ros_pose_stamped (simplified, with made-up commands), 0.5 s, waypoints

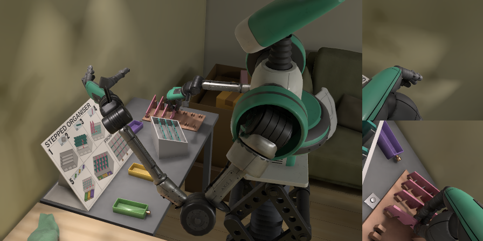R 443 -542 839, 6 -35 -94, 99 -10 10, 1, tips 15 37 125, 24 52 126, 7 53 126, -10 40 66, -21 39 59. L 500 75 1333, -4 -98 17, -99 7 13, 96, tips 15 12 123, 21 -106 124, 4 -106 125, -13 -107 122, -28 -104 102. Base. Camera 41 1158 1920, 18 -82 -55, -98 -22 1
right_pose: {position: {x: 0.4429, y: -0.5418, z: 0.8390}, orientation: {x: 0.735, y: 0.654, z: -0.094, w: 0.153}}
right_gripper: {position: 0.0007}
right_thumb: {thumb_x: 0.0149, thumb_y: 0.0369, thumb_z: 0.1252}
right_index: {index_x: 0.0239, index_y: 0.0524, index_z: 0.1263}
right_middle: {middle_x: 0.0067, middle_y: 0.0526, middle_z: 0.1264}
right_ring: {ring_x: -0.0101, ring_y: 0.0401, ring_z: 0.0661}
right_little: {little_x: -0.0210, little_y: 0.0393, little_z: 0.0594}
left_pose: {position: {x: 0.5004, y: 0.0752, z: 1.3330}, orientation: {x: 0.474, y: -0.434, z: 0.492, w: 0.587}}
left_gripper: {position: 0.0960}
left_thumb: {thumb_x: 0.0150, thumb_y: 0.0120, thumb_z: 0.1231}
left_index: {index_x: 0.0211, index_y: -0.1056, index_z: 0.1242}
left_middle: {middle_x: 0.0040, middle_y: -0.1062, middle_z: 0.1253}
left_ring: {ring_x: -0.0126, ring_y: -0.1069, ring_z: 0.1215}
left_little: {little_x: -0.0281, little_y: -0.1044, little_z: 0.1022}
base: {forward: 0.0000, left: 0.0000, turn_left: 0.000}

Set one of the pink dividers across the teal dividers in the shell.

right_pose: {position: {x: 0.4430, y: -0.5420, z: 0.8499}, orientation: {x: 0.735, y: 0.654, z: -0.095, w: 0.152}}
right_gripper: {position: 0.0000}
right_thumb: {thumb_x: 0.0169, thumb_y: 0.0569, thumb_z: 0.1163}
right_index: {index_x: 0.0219, index_y: 0.0444, index_z: 0.1213}
right_middle: {middle_x: 0.0057, middle_y: 0.0446, middle_z: 0.1204}
right_ring: {ring_x: -0.0101, ring_y: 0.0401, ring_z: 0.0609}
right_little: {little_x: -0.0202, little_y: 0.0403, little_z: 0.0553}
left_pose: {position: {x: 0.5004, y: 0.0749, z: 1.3330}, orientation: {x: 0.474, y: -0.434, z: 0.492, w: 0.587}}
